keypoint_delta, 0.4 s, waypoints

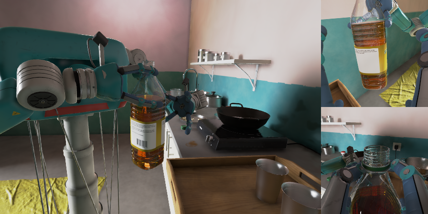R -31 35 406, 84 0 54, 38 71 -59, 80, tips 0 -25 129, 29 0 127, 0 69 125, -66 0 126. L 33 138 506, -60 3 -80, -61 -66 44, 126, tips 0 78 120, 84 0 116, 0 -84 116, -84 0 116. Camera 367, 0 24 97, 100 -2 0

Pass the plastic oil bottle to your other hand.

R500499500505510491494489509t500505499i494500499m500491503r505501501 L492516470500491505487502504t500507496i501500500m500499500r499500500
